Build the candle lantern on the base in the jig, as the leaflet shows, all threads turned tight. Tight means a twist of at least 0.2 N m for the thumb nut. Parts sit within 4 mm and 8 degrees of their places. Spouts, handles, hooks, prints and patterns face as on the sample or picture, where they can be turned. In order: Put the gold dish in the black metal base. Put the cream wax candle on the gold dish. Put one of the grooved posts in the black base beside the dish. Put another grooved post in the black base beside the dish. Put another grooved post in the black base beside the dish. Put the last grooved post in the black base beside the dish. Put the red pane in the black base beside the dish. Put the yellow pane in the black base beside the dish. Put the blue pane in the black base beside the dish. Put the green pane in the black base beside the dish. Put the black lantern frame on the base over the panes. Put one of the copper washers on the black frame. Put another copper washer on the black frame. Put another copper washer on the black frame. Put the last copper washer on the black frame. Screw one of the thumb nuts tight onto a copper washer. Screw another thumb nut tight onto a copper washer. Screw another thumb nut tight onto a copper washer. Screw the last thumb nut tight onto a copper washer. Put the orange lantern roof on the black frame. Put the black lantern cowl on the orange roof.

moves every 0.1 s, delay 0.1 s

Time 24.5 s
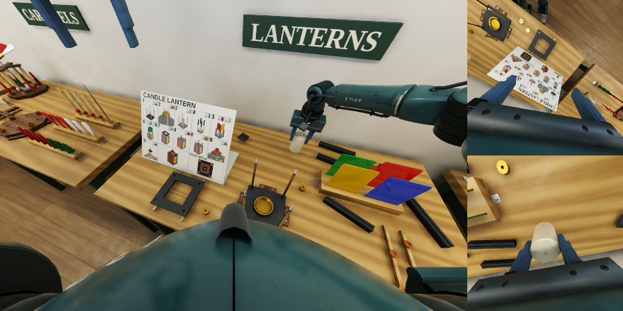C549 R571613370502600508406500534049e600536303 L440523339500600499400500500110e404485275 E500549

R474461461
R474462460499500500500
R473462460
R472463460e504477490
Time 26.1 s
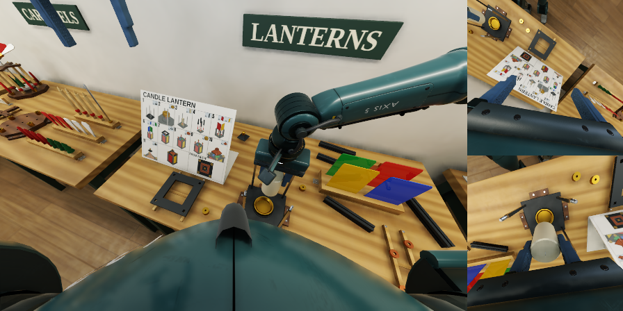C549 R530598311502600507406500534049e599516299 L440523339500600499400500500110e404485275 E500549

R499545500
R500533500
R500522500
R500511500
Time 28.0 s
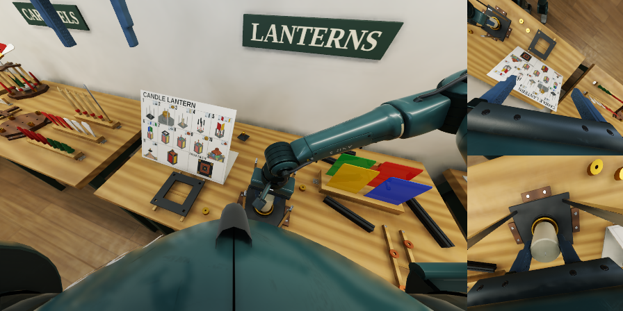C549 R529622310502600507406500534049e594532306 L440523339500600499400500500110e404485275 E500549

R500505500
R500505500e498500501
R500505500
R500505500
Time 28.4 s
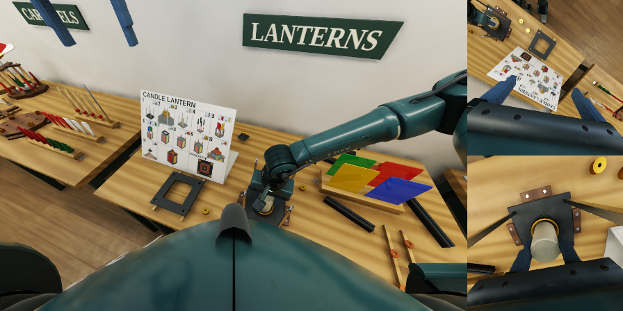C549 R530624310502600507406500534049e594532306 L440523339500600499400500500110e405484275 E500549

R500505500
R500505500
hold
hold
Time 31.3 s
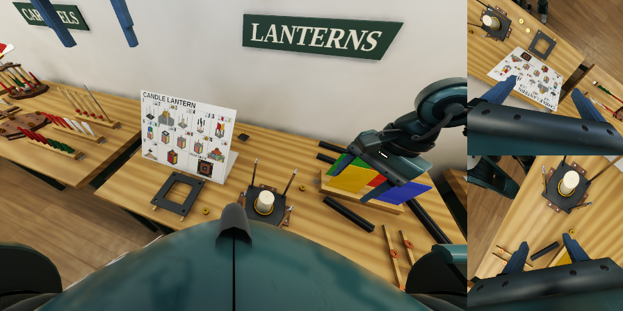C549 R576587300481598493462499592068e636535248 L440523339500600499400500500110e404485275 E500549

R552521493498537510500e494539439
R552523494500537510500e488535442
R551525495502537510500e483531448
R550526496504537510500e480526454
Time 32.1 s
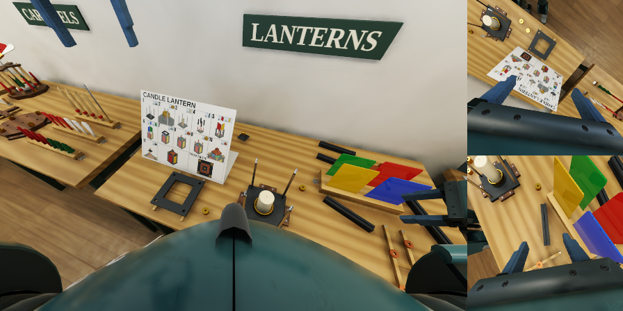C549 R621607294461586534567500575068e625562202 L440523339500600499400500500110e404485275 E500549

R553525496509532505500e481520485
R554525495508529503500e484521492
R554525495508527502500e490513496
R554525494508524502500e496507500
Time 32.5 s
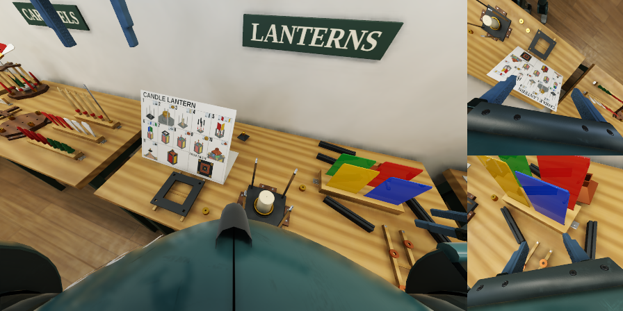C549 R644618291477577559594500535068e617571196 L440523339500600499400500500110e404485275 E500549

R552524493506521501500e498509506
R541518495504515500500e499511509
R529512497503509499500
R515506499502505499500
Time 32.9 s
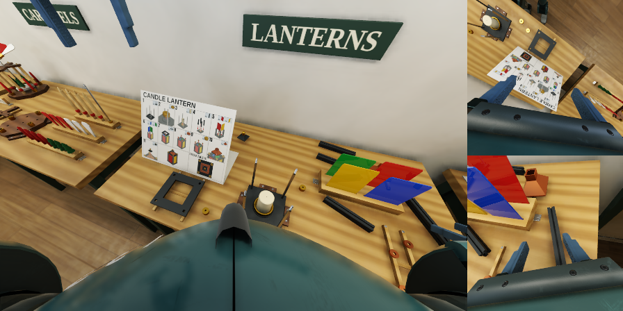C549 R664628288495571570600501507068e615576198 L440523339500600499400500500110e404485275 E500549

hold
hold
hold
hold
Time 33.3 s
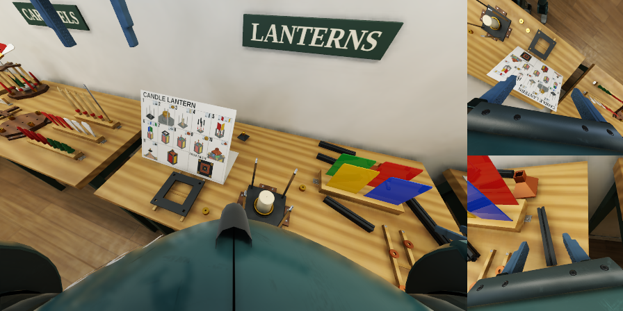C549 R669631288500570572600500500068e615577199 L440523339500600499400500500110e404485275 E500549

hold
hold
R501499501
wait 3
R500507498500499500474
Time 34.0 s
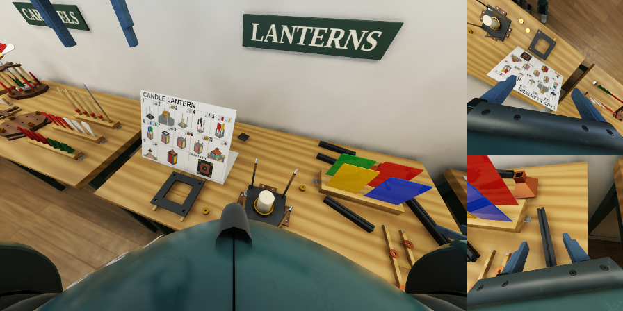C549 R670630288500570572600500500068e616577199 L440523339500600499400500500110e404485275 E500549

R500515497
R500520497
R500520499
R500516500
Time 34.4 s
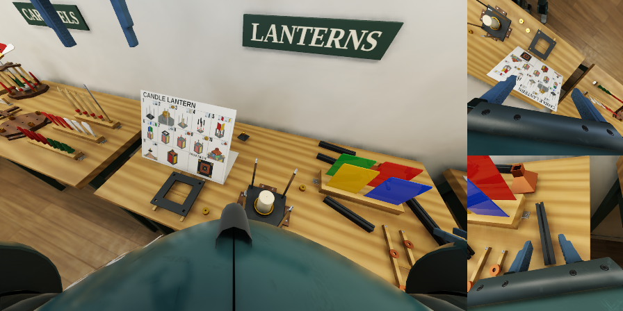C549 R669636287499570572600500501047e615579200 L440523339500600499400500500110e404485275 E500549

R501512500
R500507499
hold
R500500500
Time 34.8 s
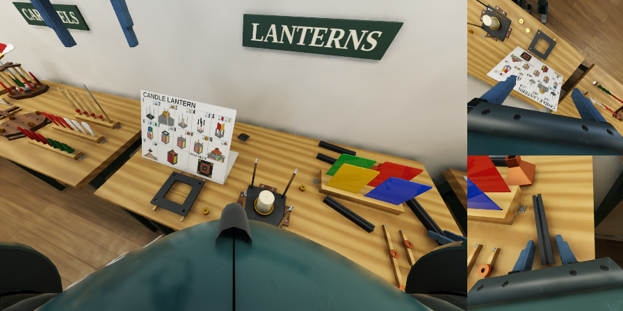C549 R669641287499570572600500502042e615581202 L440523339500600499400500500110e404485275 E500549

hold
R500500500500500500460
R500500500500500500460
R500500500500500500462
hold
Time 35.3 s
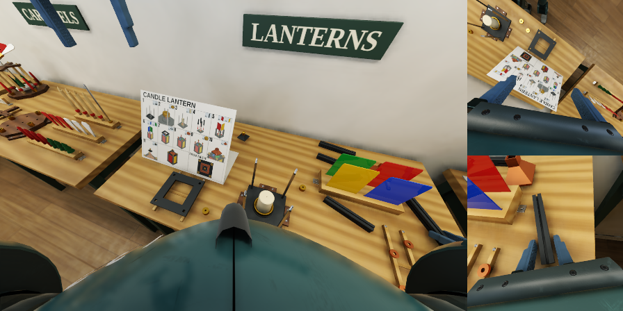C549 R669641287499570572600500501029e615581202 L440523339500600499400500500110e404485275 E500549

hold
hold
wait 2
R500494500
R500485500e501496496
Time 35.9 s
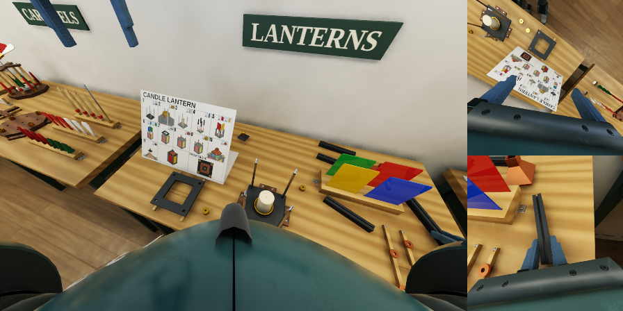C549 R669641287499570572600500502022e615581202 L440523339500600499400500500110e404485275 E500549

R500472500e502490492
R500460500e504483488
R500449500e506478487
R500442500e506477488
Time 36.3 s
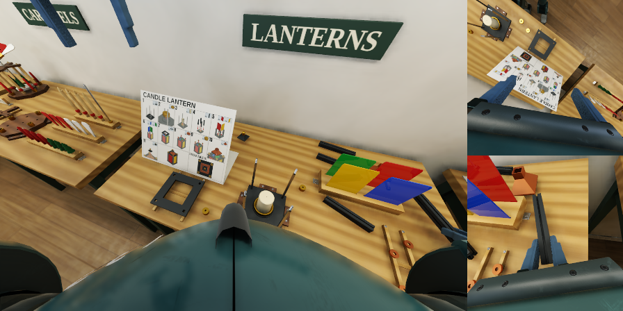C549 R670630287499570571600500501022e616577199 L440523339500600499400500500110e404485275 E500549

R500440500e506477490
R500440500e506479493
R500440500e507480496
R500440500e507482499
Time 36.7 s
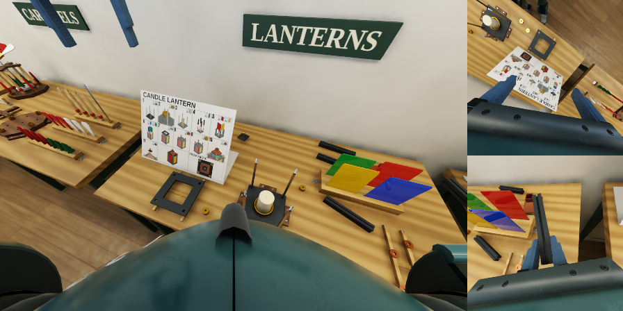C549 R670607287499570571600500501022e618566194 L440523339500600499400500500110e404485275 E500549

R500441500e508481501
R499441501e509482504
R493443501e508483504
R487447502500500500500e506486503
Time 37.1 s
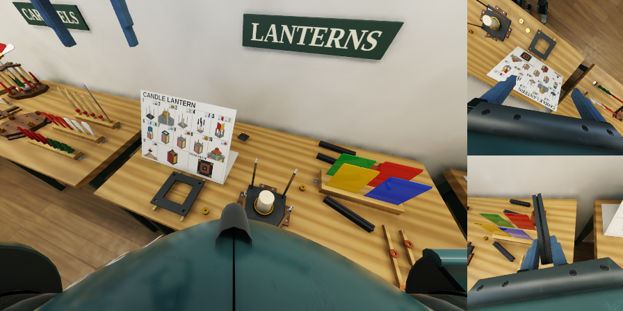C549 R670580287499570572600500501022e622558194 L440523339500600499400500500110e405485275 E500549

R477457503e503490501
R467467505499500499500e499493496
R457480506496501500500e499491496
R448490506491502500500e500490497
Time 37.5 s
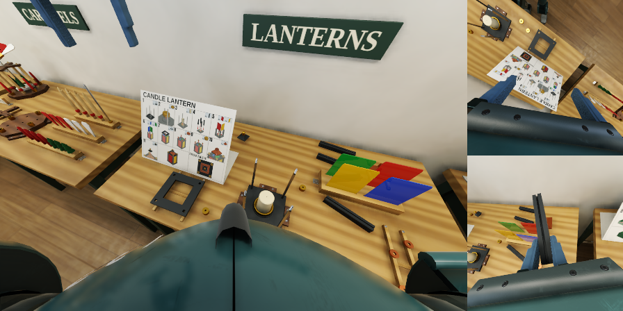C549 R661558288500571571600499501022e623553194 L440523339500600499400500500110e404485275 E500549

R444497506488502500500e503485501
R442501506486503501500e508481509
R441503505484504502500e513480517
R441503505482504501500e519478529
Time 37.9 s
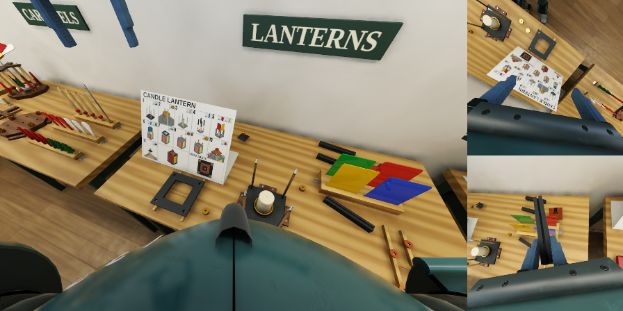C549 R637555291503582558600499497022e624546195 L440523339500600499400500500110e404485275 E500549

R442503505481504502500e524479546
R442502505480504502500e523484561
R441501504479505503500e521488575
R442501504480505503500e514493584
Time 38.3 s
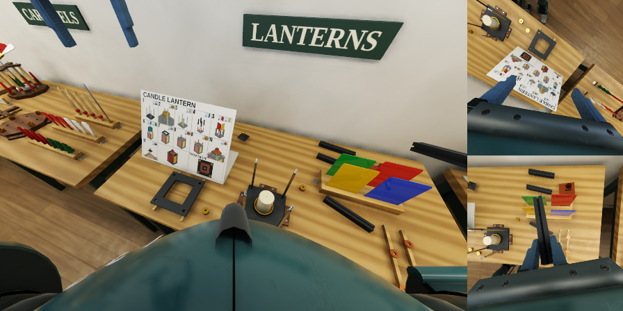C549 R611556293504595532600499490022e634537214 L440523339500600499400500500110e404485275 E500549

R452501503483504503500e505498574
R463500502486503503500
R467500502488503503500
R463500502487503503500e490490548 Le500500501
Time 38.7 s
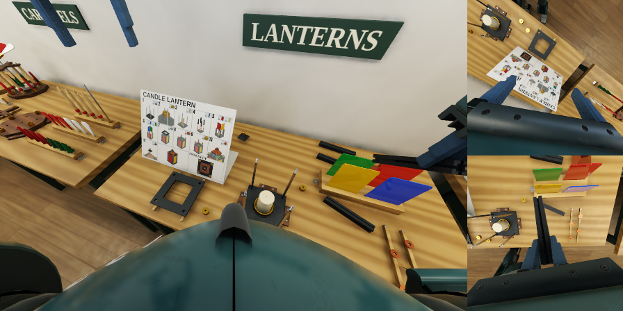C549 R589556295501600506599499484022e637536245 L440523339500600499400500500110e405485275 E500549

R452499503483504503500e484485555
R443498504480505504500e476487562
R439499504479505505500e471487558
R440498504480505505500e468488551
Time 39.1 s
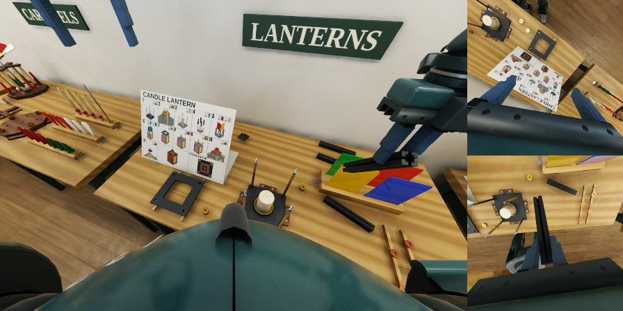C549 R569556296496598481598499479022e629531270 L440523339500600499400500500110e404485275 E500549

R440497504481505505500e465493547
R439498505482505506500e462497543
R439498506483505506500
R439499507485504506500
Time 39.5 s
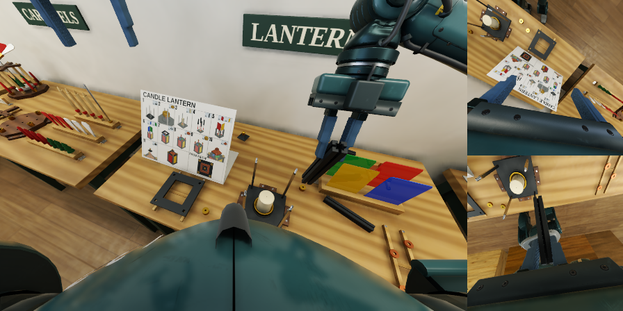C549 R545555298489589456596499473022e613527291 L440523339500600499400500500110e404485275 E500549

R440501507487504506500
R446504506489504505500
R460508505492503504500
R476510504496501503500
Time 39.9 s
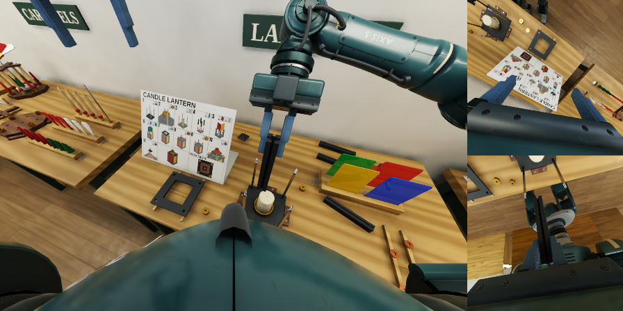C549 R517556301479575437594499467022e595530305 L440523339500600499400500500110e404485275 E500549

R491506502
R498502501500501501500
hold
hold
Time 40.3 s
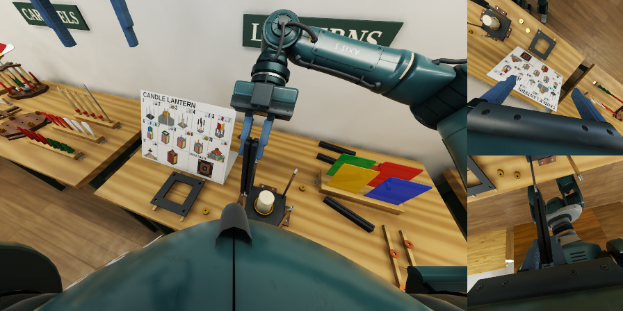C549 R510559301476572435594500466022e590532307 L440523339500600499400500500110e404485275 E500549

hold
R500502500
R500504500
R500505501
R500505501
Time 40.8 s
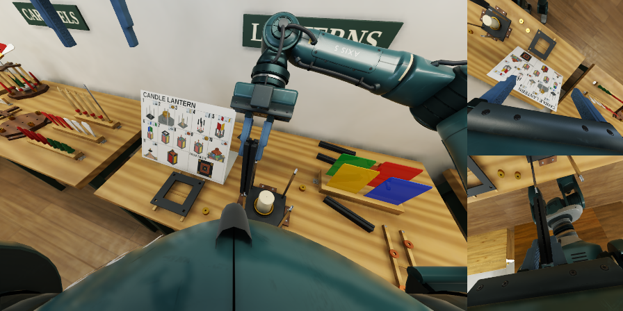C549 R510560302476572435594500466022e591533307 L440523339500600499400500500110e404485275 E500549

R500505501
R500505501
R500504501
R500504500
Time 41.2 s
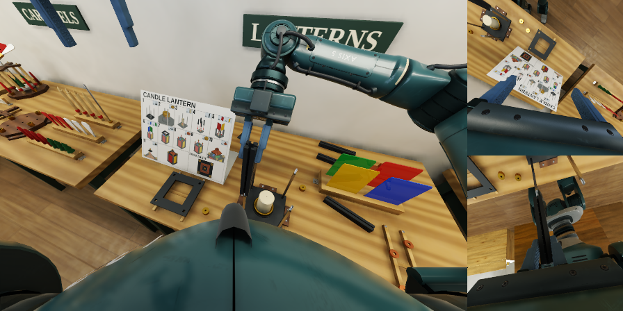C549 R510562302476572435594500466022e591534308 L440523339500600499400500500110e404485275 E500549

R500504500
R500504500
R500505500
R500500500
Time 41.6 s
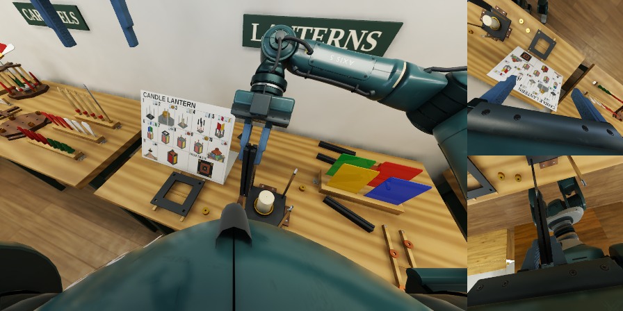C549 R510564302476572435594500466022e591535308 L440523339500600499400500500110e404485275 E500549

hold
hold
hold
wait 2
R500490500501499501500
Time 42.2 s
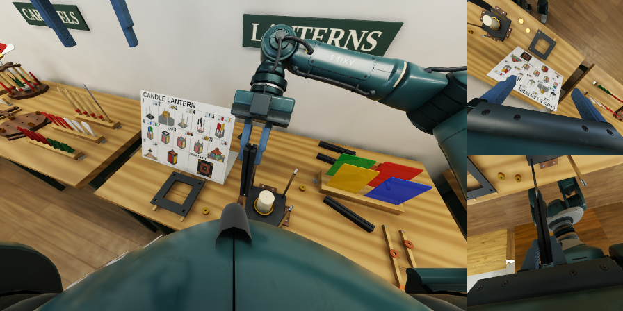C549 R510564302476572435594500466022e591535308 L440523339500600499400500500110e404485275 E500549

R500482500
R500486499
hold
hold
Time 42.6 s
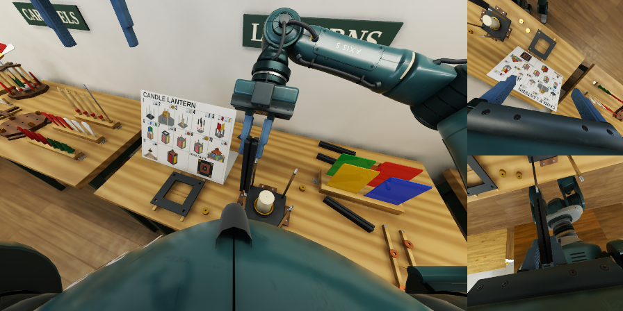C549 R510559302476573436594501466022e590532308 L440523339500600499400500500110e404485275 E500549

hold
hold
hold
R500501500
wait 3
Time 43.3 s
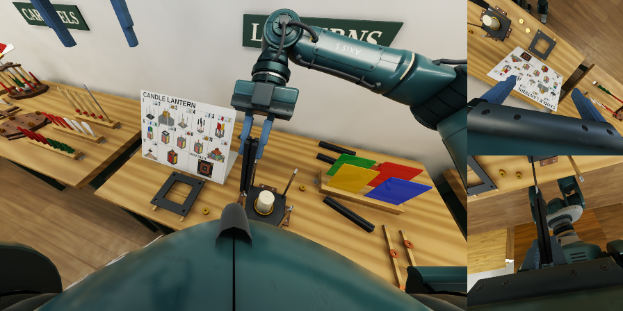C549 R510559302476573435594501466022e590532307 L440523339500600499400500500110e404485275 E500549

R499501500
R499503500
R500505500
R500505500499500500500
R500504500
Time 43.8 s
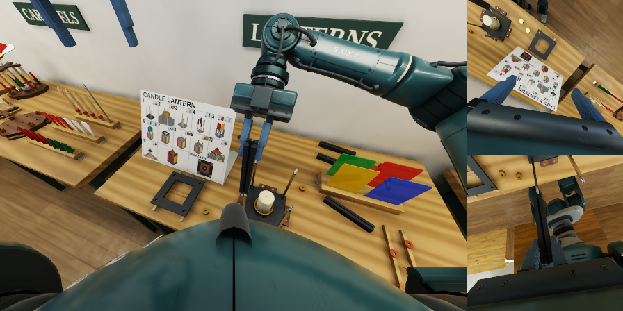C549 R510561302476572435594501466022e590533307 L440523339500600499400500500110e404485275 E500549

R500504500499501500500
R500505500
R500505500
R500504500
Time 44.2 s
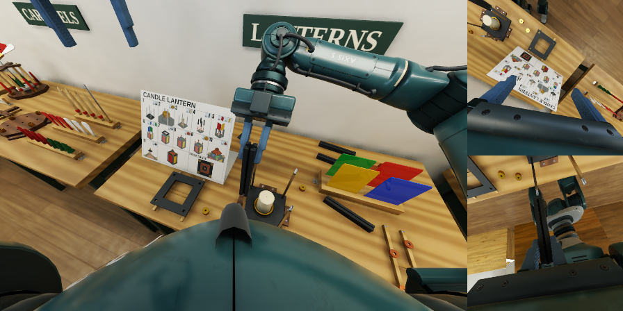C549 R510563302476572435594501466022e591534307 L440523339500600499400500500110e404485275 E500549

R500504500
R500504500
R500500500
hold
hold
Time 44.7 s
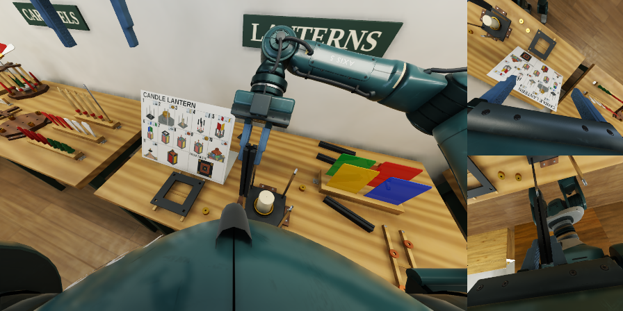C549 R510564302476572435594501466022e591535307 L440523339500600499400500500110e404485275 E500549

hold
hold
hold
hold
hold
R500501500
R500502500
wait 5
R499502499
R499502500
R500502501
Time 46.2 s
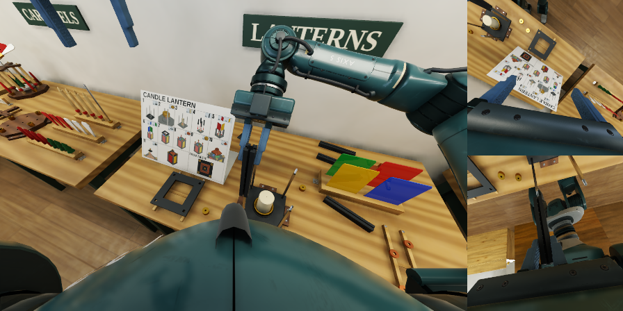C549 R510564302476572435594500466022e591535308 L440523339500600499400500500110e404485275 E500549

R501502501
R502502500
R501502499
R501502498
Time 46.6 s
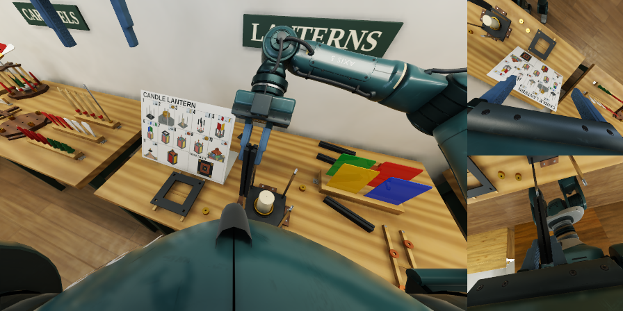C549 R510564302475571435594501465022e591535307 L440523339500600499400500500110e404485275 E500549

R500502498
hold
R499502499
R498502499
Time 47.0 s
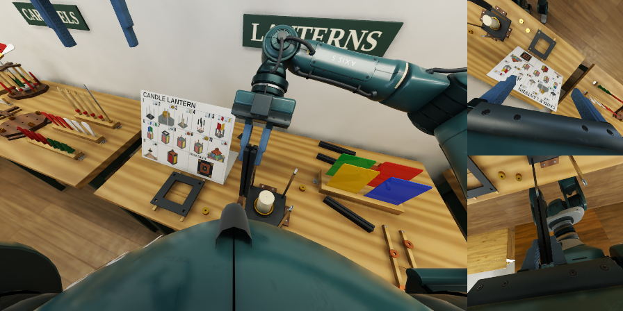C549 R510564302475572435594501465022e591535307 L440523339500600499400500500110e404485275 E500549

hold
hold
R498502500
R498501501
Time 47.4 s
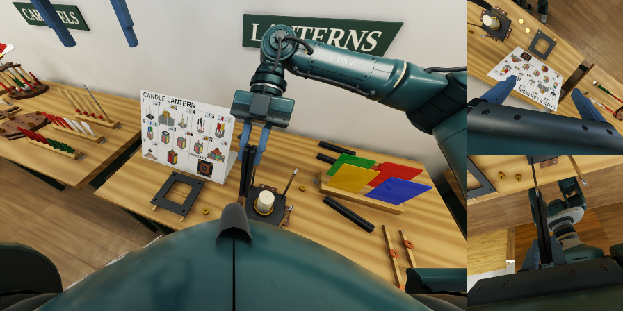C549 R510564302476572435594500466022e591535308 L440523339500600499400500500110e404485275 E500549

hold
R500502501
R500502502
R501502502
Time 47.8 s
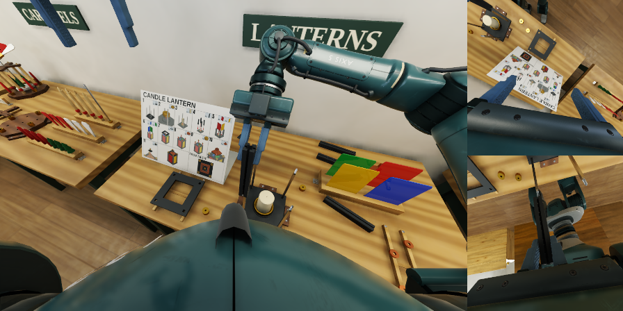C549 R510564302476572434594500466022e590535308 L440523339500600499400500500110e404485275 E500549

R502502501
R502502501
R502502501
R503502501
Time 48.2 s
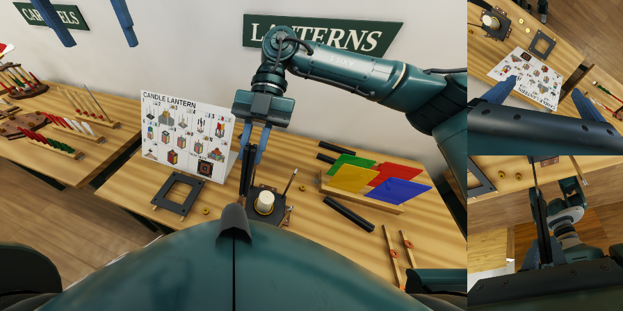C549 R510564302475571434594501466022e591535308 L440523339500600499400500500110e404485275 E500549

R503502499
hold
R501502498
R500502497
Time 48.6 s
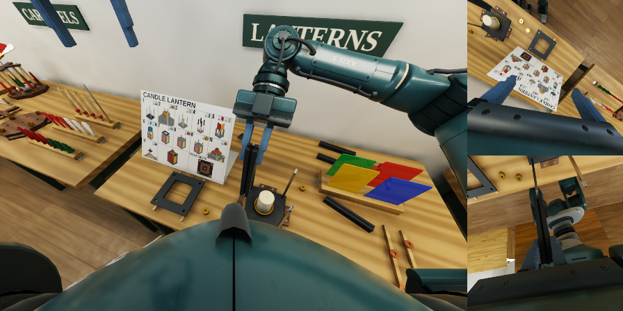C549 R511564302475572435594502465022e592535307 L440523339500600499400500500110e404485275 E500549

R500502496
hold
R499502497
R498502498
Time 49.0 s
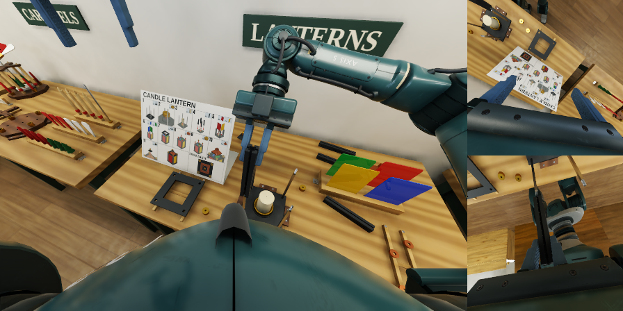C549 R511564301475572435594501465022e592535307 L440523339500600499400500500110e404485275 E500549

hold
R499501499
hold
R500501500
R500502500
R500502500500500500500
R500503500
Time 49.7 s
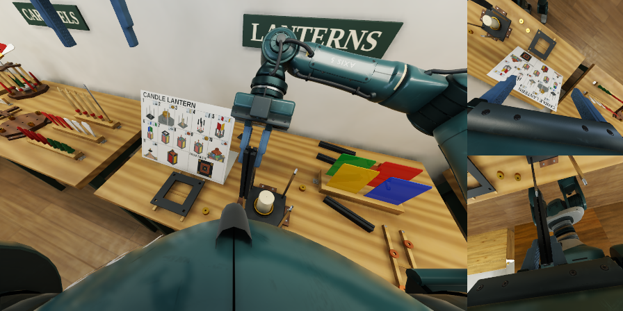C549 R510564301476572435594501466022e591535307 L440523339500600499400500500110e404485275 E500549

hold
hold
hold
R500502500
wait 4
R501502501
R501502500
R501502499
R500502498
R499502499500500499500
